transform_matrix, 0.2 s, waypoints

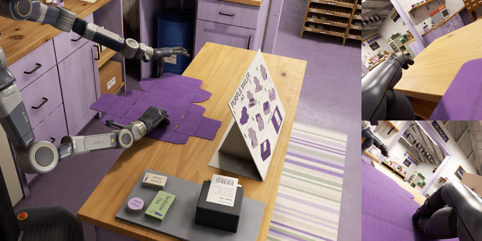R 586 25 912, 53 52 -67, 48 47 74, 0, tips 12 48 121, 21 49 125, 3 52 126, -12 47 122, -27 49 109. L 690 412 928, 53 2 -84, -81 -26 -52, 96, tips 15 36 107, 21 -130 107, 4 -130 108, -13 -131 104, -30 -124 85. Base. Camera 458 -1202 1810, 13 80 -59, 99 -14 4
right matrix: -0.696 0.481 0.533 0.586 0.718 0.465 0.518 0.025 0.001 0.743 -0.669 0.912; gripper: 0.000; thumb: 0.012 0.048 0.121; index: 0.021 0.049 0.125; middle: 0.003 0.052 0.126; ring: -0.012 0.047 0.122; little: -0.027 0.049 0.109
left matrix: 0.230 -0.813 0.535 0.690 -0.966 -0.257 0.025 0.412 0.117 -0.522 -0.845 0.928; gripper: 0.096; thumb: 0.015 0.036 0.107; index: 0.021 -0.130 0.107; middle: 0.004 -0.130 0.108; ring: -0.013 -0.131 0.104; little: -0.030 -0.124 0.085
base: 0.000 0.000 0.000

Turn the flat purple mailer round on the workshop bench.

right matrix: -0.701 0.479 0.529 0.585 0.713 0.470 0.520 0.025 0.000 0.742 -0.671 0.909; thumb: 0.016 0.047 0.122; index: 0.020 0.044 0.123; middle: 0.004 0.048 0.124; little: -0.028 0.049 0.109
left matrix: 0.234 -0.809 0.539 0.693 -0.965 -0.261 0.027 0.412 0.119 -0.527 -0.842 0.929; thumb: 0.015 0.036 0.106; little: -0.030 -0.125 0.083
